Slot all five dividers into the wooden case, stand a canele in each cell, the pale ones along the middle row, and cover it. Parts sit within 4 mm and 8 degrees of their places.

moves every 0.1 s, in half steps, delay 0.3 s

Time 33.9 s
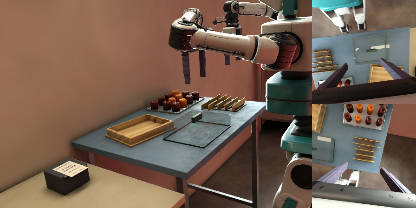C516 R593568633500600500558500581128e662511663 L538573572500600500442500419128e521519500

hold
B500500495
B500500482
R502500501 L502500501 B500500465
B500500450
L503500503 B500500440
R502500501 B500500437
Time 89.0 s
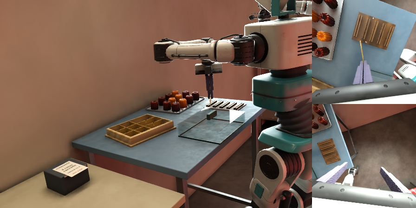C516 R648568676500600500589500545128e716516648 L557607614502600499599498483001e505538560

L401500463499468502500
L401500463497468503500
L402500461496466502500e498492439
L404500462497466500500
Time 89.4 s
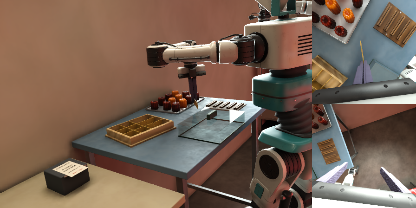C516 R648568676500600500589500545128e716516648 L535607606503600498600497508001e499538541

L403500464499468502500
L402502461497468503500
L402500461496468502500
L404502462497468500500
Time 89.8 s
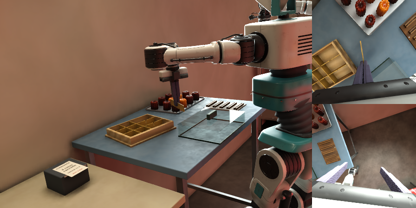C516 R648568676500600500589500545128e716516648 L514607597504600497594498534001e498538525

L413510467499472502500
L429516473497476503500
L457522486499486502500
L485526496
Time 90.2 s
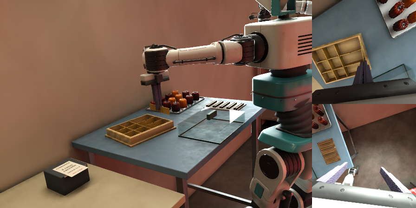C516 R648568676500600500589500545128e716516648 L494608590504600496584499554001e498539517

L498516499
L500504500500500503500
hold
hold
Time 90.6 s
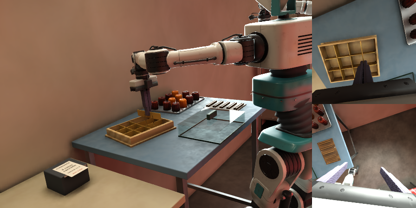C516 R648568676500600500589500545128e716516648 L481612585505600496576499565001e499540516

hold
L502502501
L502506501
L499512502
L499512502498500499500
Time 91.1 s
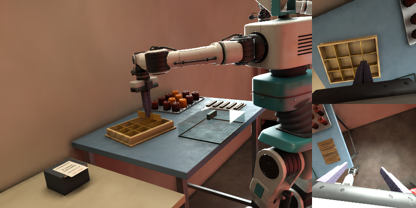C516 R648568676500600500589500545128e716516648 L481613585504600496576500565001e499540515

L499508502
L497506503
L499508502503500503500
L499510502506500505500
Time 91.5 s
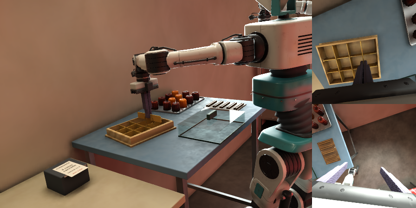C516 R648568676500600500589500545128e716516648 L481615585504600495576500565001e499540516

L500510500506500505500
L500510500
L501512498502500501500
L501512498
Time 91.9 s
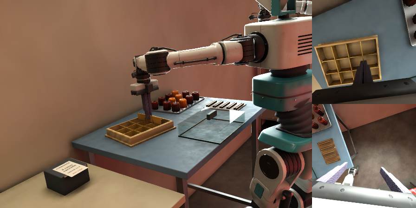C516 R648568676500600500589500545128e716516648 L481617586502600497576500565001e499541515

L501510498502500501500
L500510500
L500510500
L500512500
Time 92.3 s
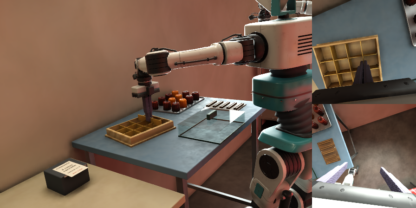C516 R648568676500600500589500545128e716516648 L481619585501600499576500565001e499541514

L500512500
L500510500
L500508500
hold
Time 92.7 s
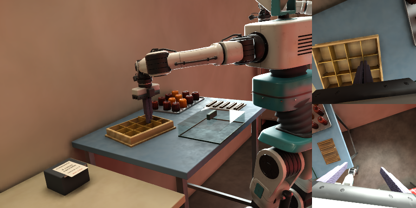C516 R648568676500600500589500545128e716516648 L481622585500600500576500565001e499542514

L500502500
hold
hold
L500500500500498500519
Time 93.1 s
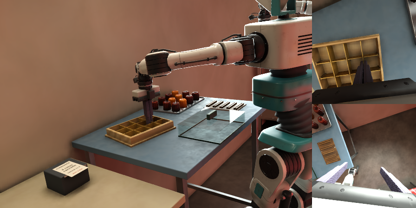C516 R648568676500600500589500545128e716516648 L481624585500600499576500565001e499542514

hold
hold
hold
hold
hold
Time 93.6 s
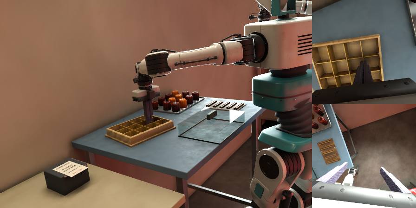C516 R648568676500600500589500545128e716516648 L481624585500600500575500566001e499542514

L500494500
L500484500
L500470503502502501529
L504448508
L515440523500502500500
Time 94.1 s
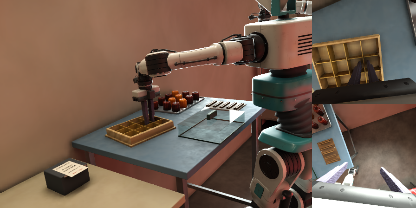C516 R648568676500600500589500545128e716516648 L481623585500600499575500566020e499542514

Re500500500 L533456551498506499500e493486543
L545478574498510499500e492488566
L551490583500512500500e495494576
L552498584500512500500
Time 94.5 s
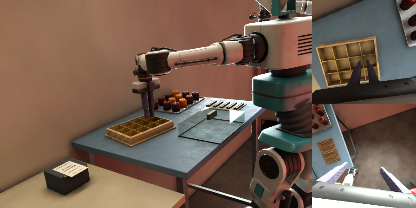C516 R648568676500600500589500545128e716516648 L482615587500600501576500565020e499540514

L552500584500512500500
L552500584500510500500
L552500584502510501500
L552500584503512500500
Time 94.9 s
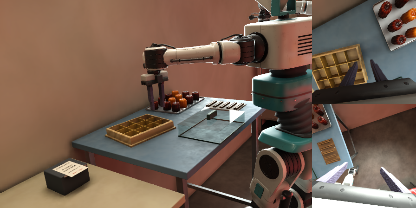C516 R648568676500600500589500545128e716516648 L494610605500600500581500558049e498539530

L553500583501512498500
L550502580500510500500
L544506572502510501500
L534510556502508501500
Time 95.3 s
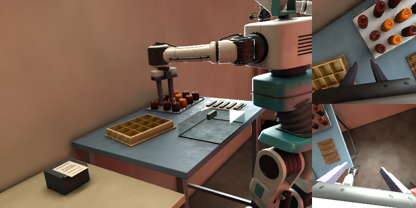C516 R648568676500600500589500545128e716516648 L506610624500600500586500551049e501539549

L519516531
L507518511
hold
hold
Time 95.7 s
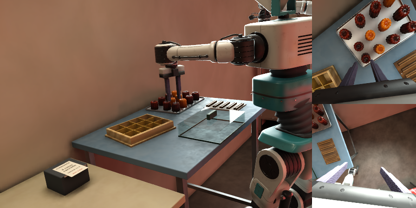C516 R648568676500600500589500545128e716516648 L515611640500600499590500544049e507540565

L498500499
hold
hold
L500504500500498500500
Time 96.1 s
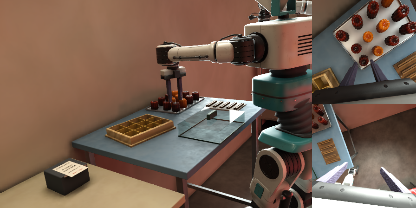C516 R648568676500600500589500545128e716516648 L516614641500600500590500544049e508541567

L500508500500494500500e500496500
L499512502500488500500
L499514502501482498500
L499518502500480500500
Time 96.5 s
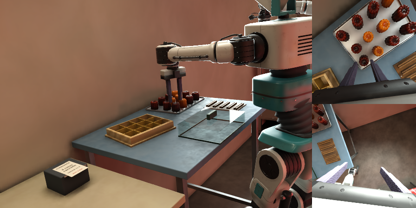C516 R648568676500600500589500545128e716516648 L516614641500600500589500545049e508541567

L499518502500482500500
L500514503500486500500
L499508502500490500500
hold
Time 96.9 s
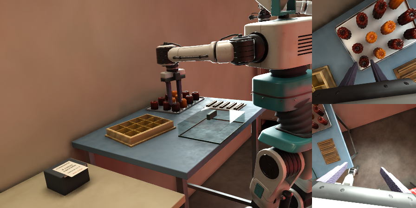C516 R648568676500600500589500545128e716516648 L516617641500600500583500555049e508542567

hold
L500500500500500500493
hold
hold
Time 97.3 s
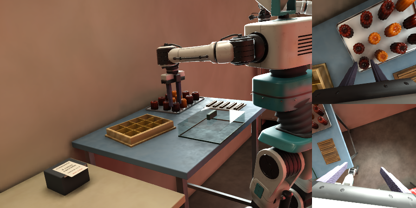C516 R648568676500600500589500545128e716516648 L516619642500600500579500562049e509543567

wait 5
L500500500500500500493
hold
hold
hold
hold
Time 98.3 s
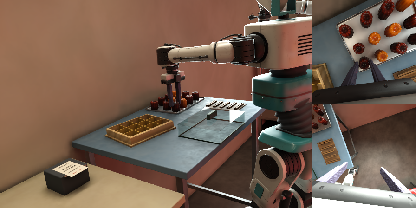C516 R648568676500600500589500545128e716516648 L516619642500600500579500562042e509543567

hold
hold
hold
L500488500
L500472500
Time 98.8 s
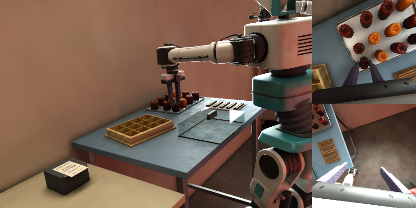C516 R648568676500600500589500545128e716516648 L516619642500600500579500562036e509543567

L500448500
L495432493500502500500
L473440473500508500500
L448460450500514500500
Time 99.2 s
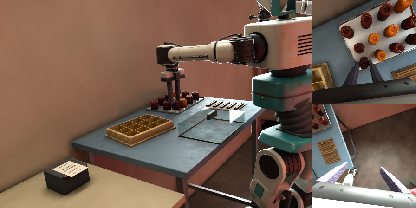C516 R648568676500600500589500545128e716516648 L516615642500600500579500562036e508542567

L434480435500520500500
L428494430500522500500
L426500429498522499500
L426502429498522499500
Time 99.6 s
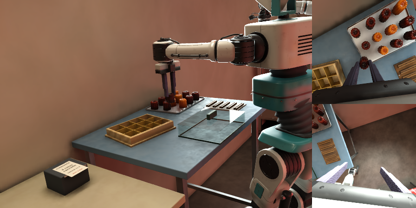C516 R648568676500600500589500545128e716516648 L508604634500600500583500555036e505537560

L426500429500522500500
L429500429500522500500
L429500429499520502500
L426500429499520502500
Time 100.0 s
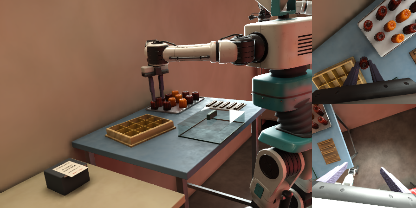C516 R648568676500600500589500545128e716516648 L491603618501600500592499540036e500537545

L426500429500522500500
L426500429500522500500e500496456
L428500430499522502500e501494464
L428500430499522502500
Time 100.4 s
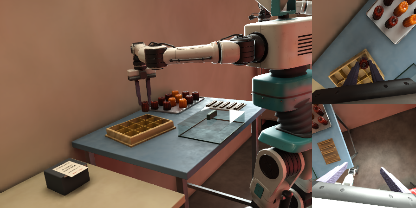C516 R648568676500600500589500545128e716516648 L475603602500600500597500524036e498538532

L428500430500522500500
L428500430500522500500
L434502435499520502500
L444506446499516502500
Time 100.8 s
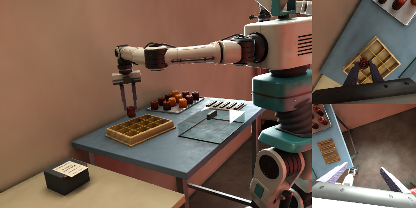C516 R648568676500600500589500545128e716516648 L459604586500600500600500508036e498538523

L466514469499510502500
L486520489
L497514497500502500500
hold
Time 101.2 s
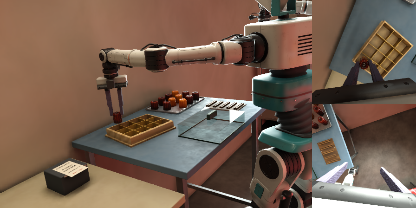C516 R648568676500600500589500545128e716516648 L445605573500600500600500494036e498538520

L502500501
hold
L500500500
hold
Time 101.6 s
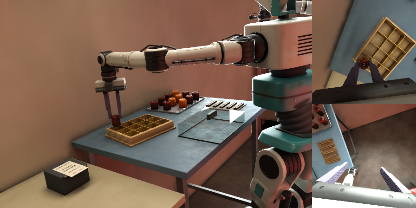C516 R648568676500600500589500545128e716516648 L444607572501600500600499493036e498539520

hold
L500510500
L499524502
L499538502
L499544502
L500536503
